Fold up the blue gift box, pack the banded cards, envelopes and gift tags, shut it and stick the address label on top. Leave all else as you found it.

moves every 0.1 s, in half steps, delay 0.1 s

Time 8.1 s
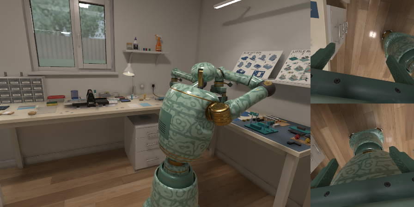C514 R608568535500600499533499406110e657530485 L548579667500600500532500405110e606543628

hold
R498494500e497488494 L498494500
R496482498e487464485 L498482498e494482495
R496466498500500498500e478442478 L496466498500500498500e491468491
R496454498e474432475 L494454497e489456489
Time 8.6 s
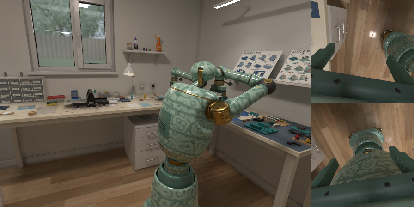C514 R608565535500600499533499406110e655526483 L548576667500600500532500405110e605541628

R496444498e472430475 L496446500e487450487
R500450498e478440480 L500450500e489454487
R500454500e480446482 L500454500e491458487
R500462500e483454486 L500462500e493466489
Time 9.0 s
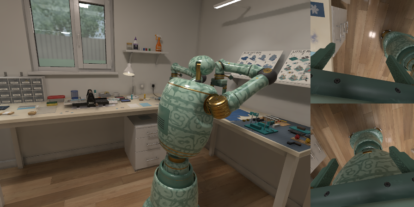C514 R607554535500600499533499406110e650512478 L548565667501600500532500405110e602531625

R500464500e485456488 L500464500e493468491
R500460500e483452486 L500460500e491462489
R500462500e485454488 L500462498e493464489
R502462498e485454488 L500460498e493466489
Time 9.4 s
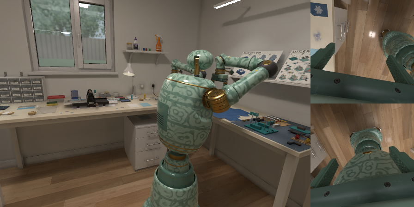C514 R607546535500600499533499406110e646502475 L548557667501600500532500405110e601523623

R502466498e487456489 L502464500e493468491
R502478500e491466491 L500478500500500502500e497480494
Re496484496 L500492500
hold
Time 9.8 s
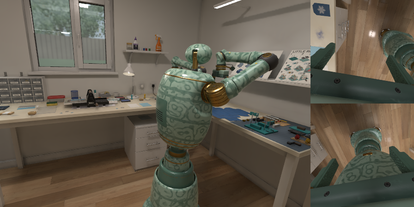C514 R608540535500600499533499406110e644493473 L548551667500600500532500405110e599517621

hold
R500496500500500500500
hold
hold
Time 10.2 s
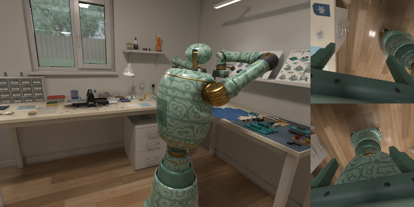C514 R608540535500600499533499406110e643492473 L548551667500600500532500405110e600517621

L498500498
L494504495498502504500
L489506491493504507500
L485508486489506511500
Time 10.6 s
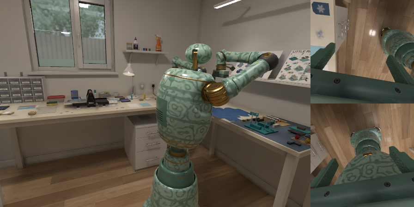C514 R608540535500600499533499406110e643492473 L547552667498600499531499405110e600517621

L480512480486508517500
L474514475484510521500e506532503
L469514471480510522500e506536503
L463512468475512526500e504538504
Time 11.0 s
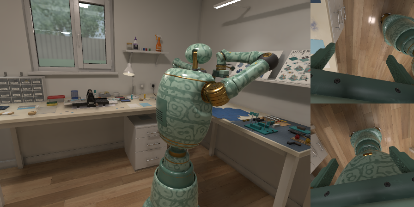C514 R608540535500600499533499406110e643492473 L543555662485598488526492404110e601521621

L457510464471514527500e506542501
R498500498 L454506457467514531500e504546502
L452498455462514534500e504550498
L450490453456516536500e502556498
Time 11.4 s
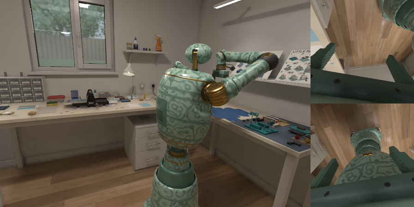C514 R608540535500600499533499406110e643492473 L534557654463588470520476405110e602530622

L448482453450516535500e498562500
L448472453446514537500e494568501
L452458453442510540500e492570499
L458446456438506542500e486574497
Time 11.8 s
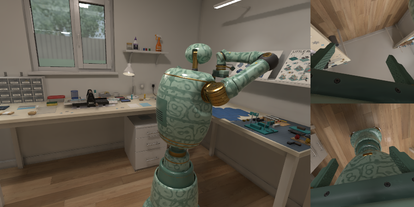C514 R608540535500600499533499406110e643492473 L523552644438558447520447418110e601543622

L464432460435500544500e480578498
L473418465435492548500e472580501
L489404473440482554500e461580506
L508392479448474563500e449580511
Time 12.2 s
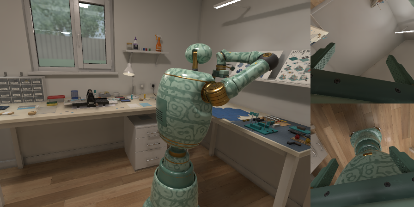C514 R608540535500600499533499406110e644492473 L516537636429505430544425450110e597559621

L528384485457468574500e436576516
L553378489467464587500e423570523
L579382496478466598500e411560529
L606396504485468609500e400550534
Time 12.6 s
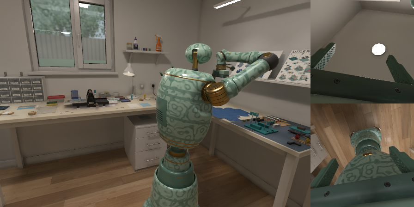C514 R608540535500600499533499406110e643492473 L524512633461450422588455485110e584575625

L629416513486470617500e392538538
L649442521486470623500e388524537
L664472530481472629500e386510537
L675510539474474636500e386498533
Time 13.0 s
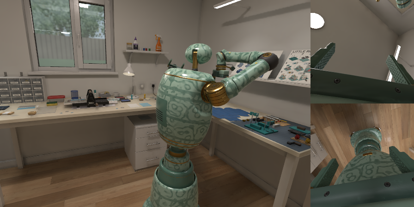C514 R608540535500600499533499406110e643492473 L553496637530438428593537507110e563583632

L683552540466480643500e395490528
L674588525458488639500e418486520
L651610501451496626500e449492509
L628616470445504611500e474500499
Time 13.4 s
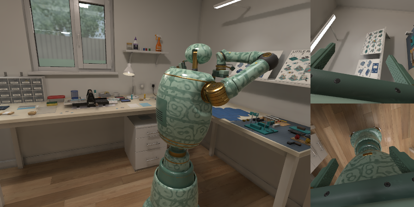C514 R608540535500600499533499406110e643492473 L590509644581482445518598494110e542582638

L607616438442512601500
L588614400442522595500
L564604364447534585500e497508494
L525572346462550559500e479494506
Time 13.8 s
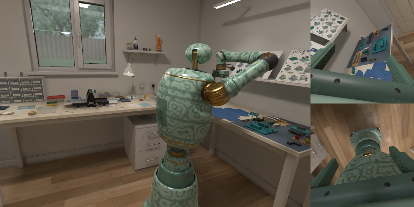C514 R608540535500600499533499406110e643492473 L612534628574516435448575459110e539583637

L485524364474556522500e466476517
R498498500 L464484400478552494500e459462524
L461460430476542478500e461454526
L467448450471534473500e463454525
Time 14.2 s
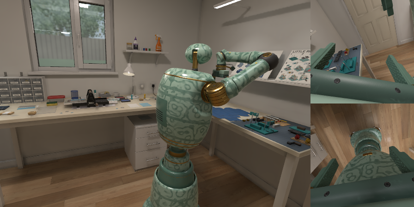C514 R608540535500600499533499406110e643492473 L610538603543509410426561471110e533579639

L475442467466524475500e468452523
L486440481462514480500e468448521
L499442492457504486500e472448519
L514448503457496492500e476448518
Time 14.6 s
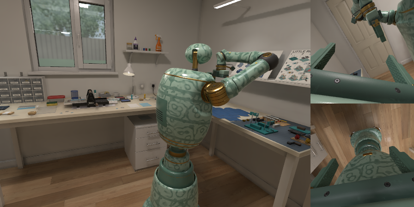C514 R608540535500600499533499406110e643492473 L606526597529481406433566466110e526569644

L531460515458486498500e480446516
L546472527461478506500e480440516
L557490536464472515500e484440515
L568508543470466521500e491446511
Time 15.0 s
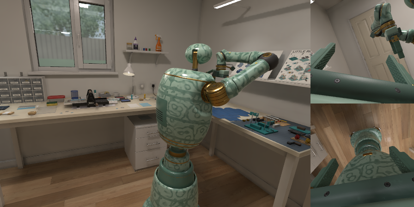C514 R608540535500600499533499406110e643492473 L614519601540455420438552441110e521557648

L575528550473460529500e495452508
L581550558476458538500e495454508
L582574566477456548500e497464506
L581594574476456558500e502484502
